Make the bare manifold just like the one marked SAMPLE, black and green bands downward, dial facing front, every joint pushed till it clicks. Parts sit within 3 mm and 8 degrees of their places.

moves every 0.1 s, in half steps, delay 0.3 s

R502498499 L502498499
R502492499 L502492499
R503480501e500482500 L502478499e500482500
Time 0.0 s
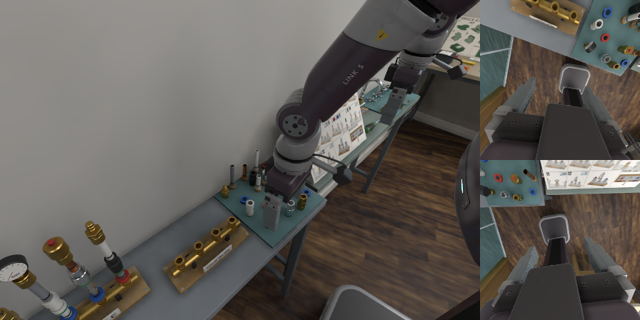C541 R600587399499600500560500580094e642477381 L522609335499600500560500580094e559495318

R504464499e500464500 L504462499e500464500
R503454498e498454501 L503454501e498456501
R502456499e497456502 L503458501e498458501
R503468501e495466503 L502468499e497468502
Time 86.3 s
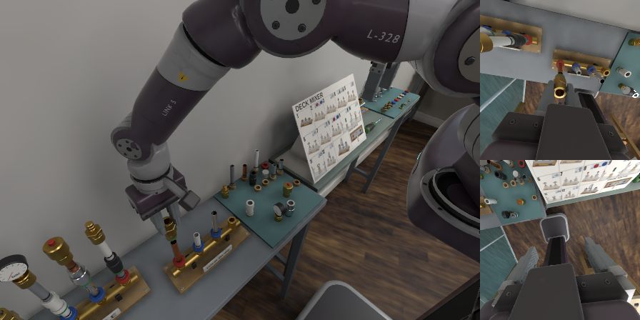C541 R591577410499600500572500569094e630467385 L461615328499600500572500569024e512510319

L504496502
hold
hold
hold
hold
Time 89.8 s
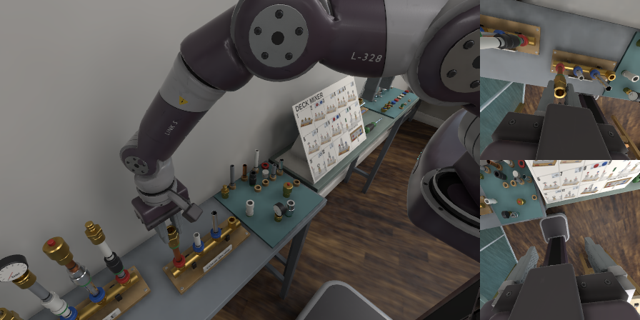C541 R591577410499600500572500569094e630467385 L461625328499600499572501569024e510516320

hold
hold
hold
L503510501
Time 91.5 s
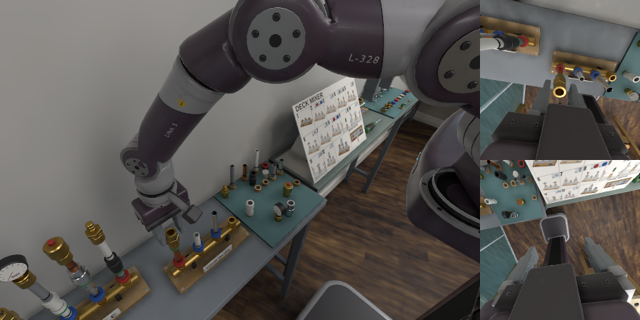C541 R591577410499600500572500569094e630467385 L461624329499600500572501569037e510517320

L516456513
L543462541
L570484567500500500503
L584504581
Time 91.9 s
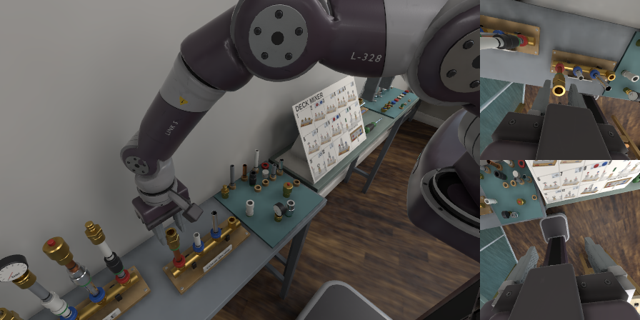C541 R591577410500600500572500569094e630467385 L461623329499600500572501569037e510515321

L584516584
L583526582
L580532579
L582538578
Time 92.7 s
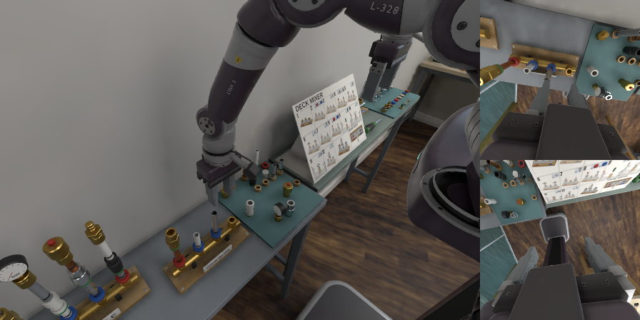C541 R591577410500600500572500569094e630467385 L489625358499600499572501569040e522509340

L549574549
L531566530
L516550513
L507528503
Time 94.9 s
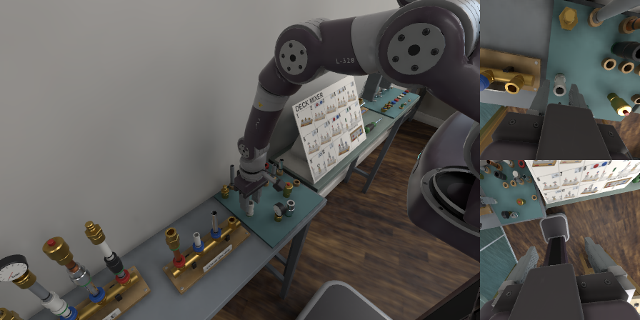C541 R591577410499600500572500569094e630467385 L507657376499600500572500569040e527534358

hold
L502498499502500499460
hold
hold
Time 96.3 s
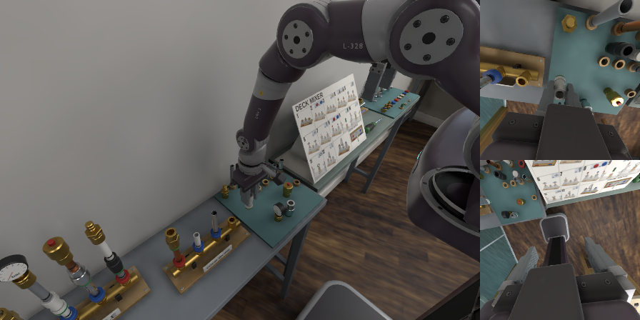C541 R591577410499600500572500569094e630467385 L506646375499600501572500569024e528527356

L445422438
L435438430
L432452425
L427468421498498501500
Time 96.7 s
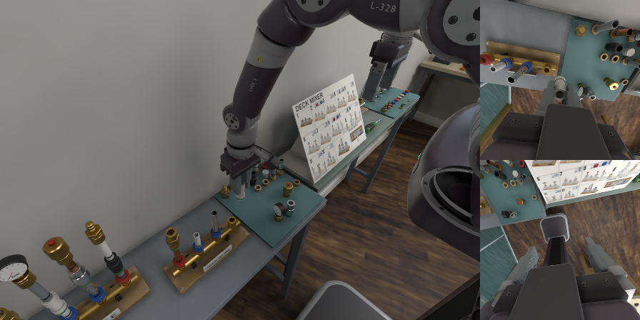C541 R591577410499600500572500569094e630467385 L498627366499600501572499569024e527510347

L425484418
L431508423
L440524434
L462532456
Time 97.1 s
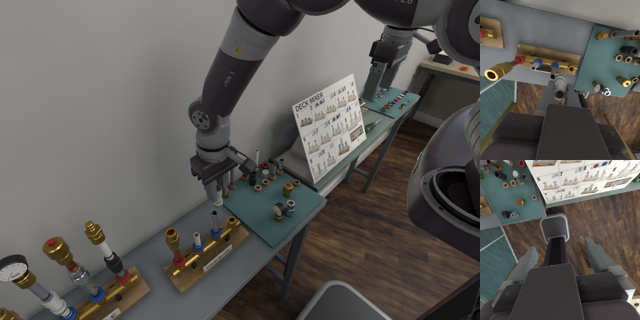C541 R591577410499600500572501569094e630467385 L483618351500600501572499570024e522504335

L480530477
L495520492
hold
hold
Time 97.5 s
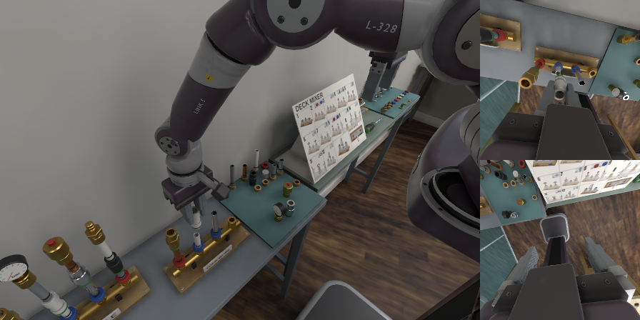C541 R591577410499600500572500569094e630467385 L472623339500600501572500570024e515510327

hold
hold
hold
hold
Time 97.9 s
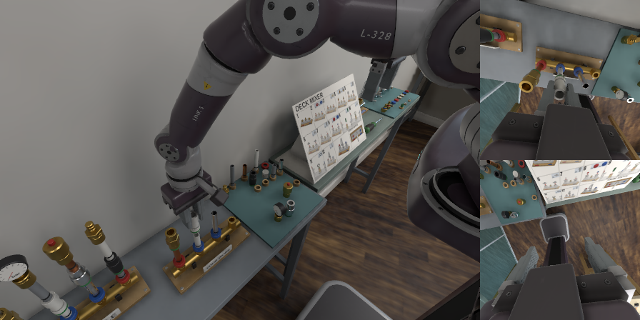C541 R591577410499600500572500569094e630467385 L472625339499600500572500570024e514513327

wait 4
L504508499
L506520501498500501500
L504524502
L503520501
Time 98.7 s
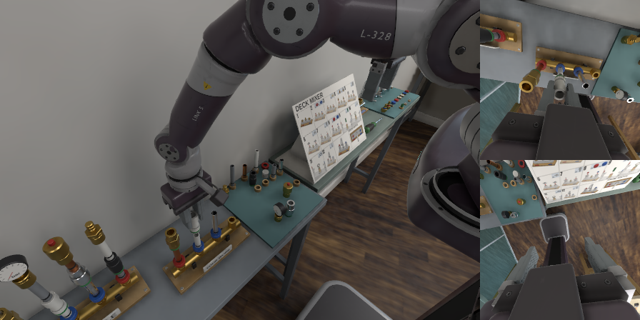C541 R591577410499600500572500569094e630467385 L472625339499600500572500570024e514513327

L502514499
L502508499
L503506501
L504506499
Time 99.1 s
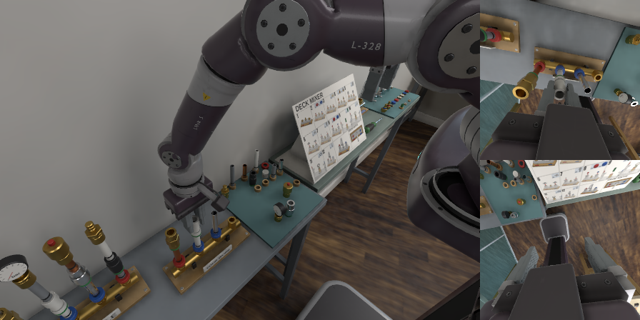C541 R591577410499600500572500569094e630467385 L472630339499600500572501570024e513516328

L503506501
L502506499
hold
L504500499
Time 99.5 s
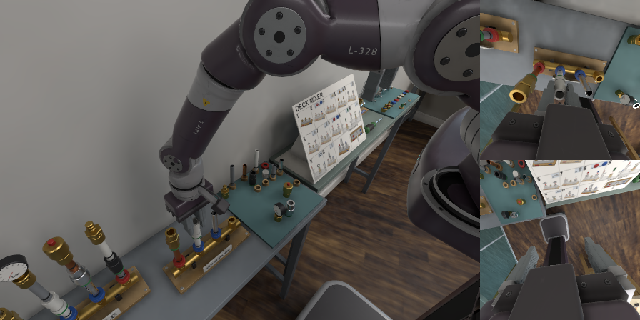C541 R591577410499600500572500569094e630467385 L472632339499600500572501570024e512518328

hold
hold
hold
hold
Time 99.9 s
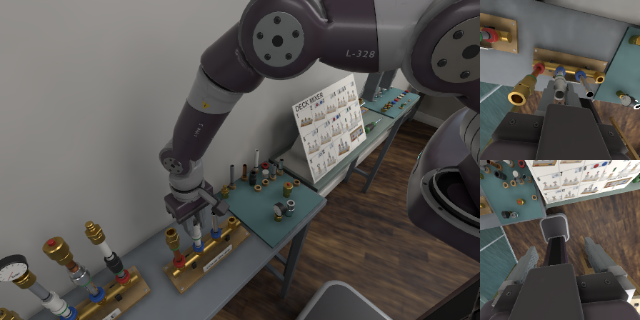C541 R591577410499600500572500569094e630467385 L472633339499600500572501570024e512519328

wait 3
L503510501
L503522501
L504528499
L504526499
L504528499
hold
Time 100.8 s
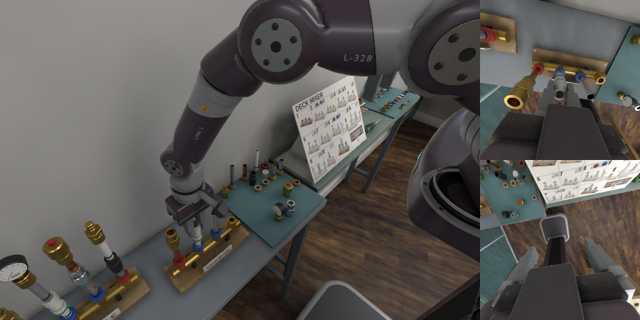C541 R591577410499600500572500569094e630467385 L472636339499600500572501570024e511521328

hold
L504510499
L504500499
L504494499
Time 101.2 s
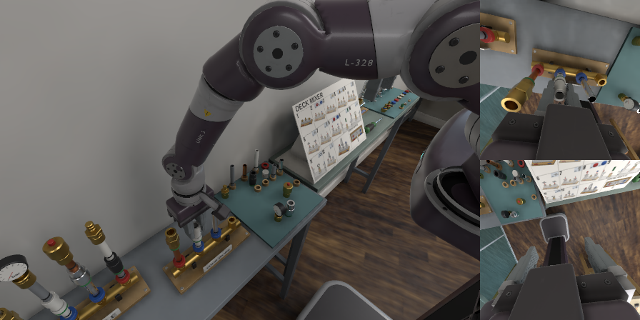C541 R592577410499600500572501569094e629467386 L472636339498600500571501570024e511523328

L504492499
L504490499
hold
hold
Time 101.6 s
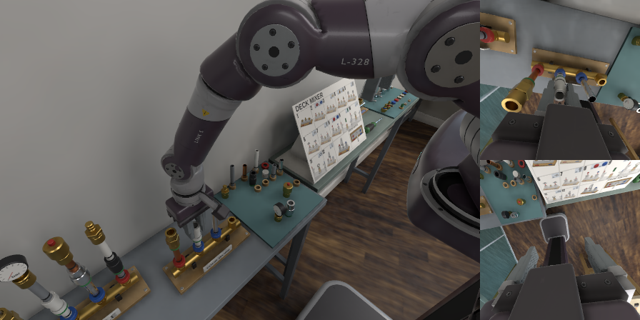C541 R591577410500600500572500569094e630467385 L472636339499600500571501570024e511522328

hold
L506490501499502498513
hold
hold
hold
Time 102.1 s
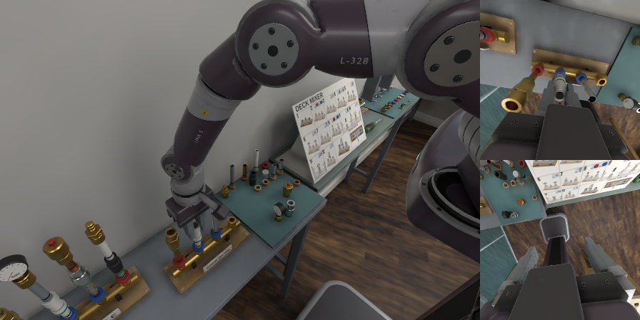C541 R591577410500600500572500569094e630467385 L472636339499600500572501570024e511521328

L502486499
L502462499
L523448509500494500500
L560456530500482500500
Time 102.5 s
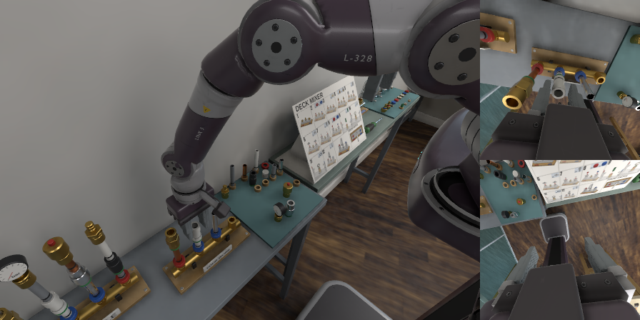C541 R591577410499600500572500569094e630467385 L472635339499600500572501569037e512521328

L591472548500472500503
L603490555500468500500
L606504555500466500500
Re498502501 L604510554502464499500e537484552
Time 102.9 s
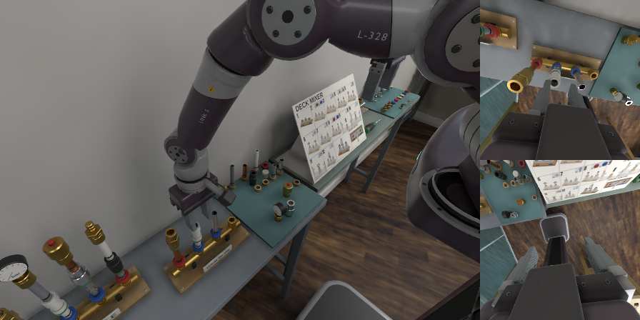C541 R591577410500600500572500569094e630467385 L475628340499600500570501572037e516512329

L602514553502464499500
L602518553501464497500
L602524553501464497500
L602528553502464499500
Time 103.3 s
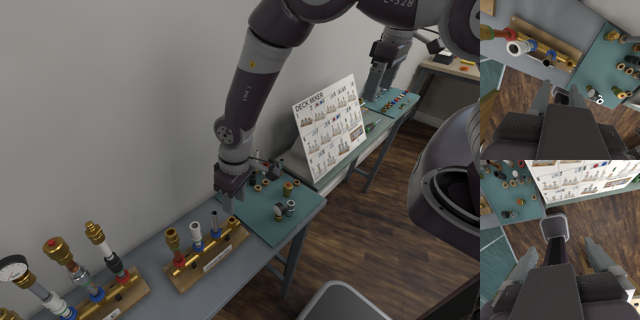C541 R591577410500600500572500569094e630467385 L498627353498600500549501587040e525506339

L601534551502466499500
L598538551502466499500
L591546548502466499500
L580554541502468499500
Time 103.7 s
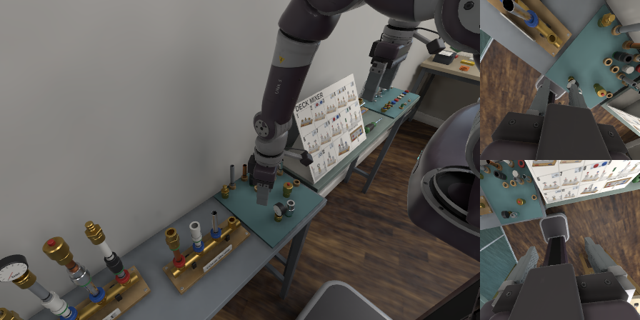C541 R591577410500600500572500569094e630467385 L518632365499600500525501597040e534508351

L560556530502474499500
L535548517503484501500
L516534506503492501500
L506516501
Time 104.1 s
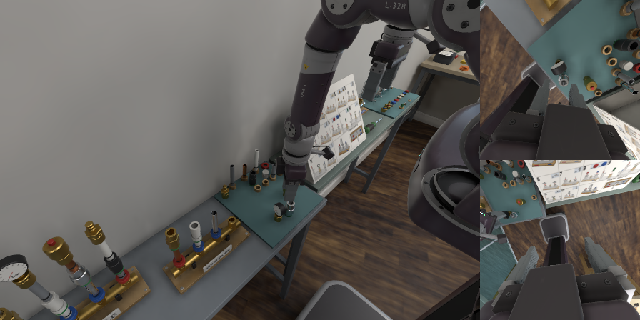C541 R591577410499600500572500569094e630467385 L536641375499600500501500600040e544515363

hold
hold
hold
hold
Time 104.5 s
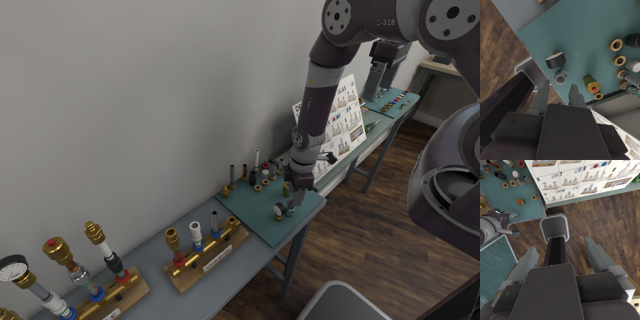C541 R591577410499600500572500569094e630467385 L541649377500600501493499600040e547522367

hold
L501500497
hold
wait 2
L499512498
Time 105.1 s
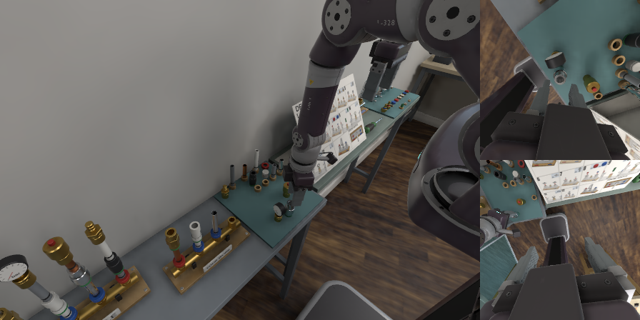C541 R591577410499600500572500569094e630467385 L541649377500600501493499600040e547522367

L499526498
L501534497
L499532498
L499526498
L502516499
